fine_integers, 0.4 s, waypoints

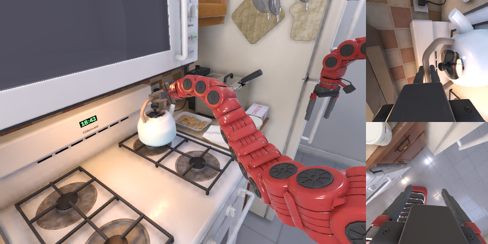R 655 -168 1078, 0 0 -100, 0 -100 0, 80. L 790 521 1168, 65 64 -42, -30 -29 -91, 16. Camera 19 502 1483, 86 -12 -50, -15 -99 -2
65538,-16774,107847,31393,-3,-56,8000,78988,52080,116799,-18781,7856,-5064,1553

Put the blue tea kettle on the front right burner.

65461,-16865,107880,31413,-7,-13,8000,67326,40647,117421,-18752,7775,-5027,800
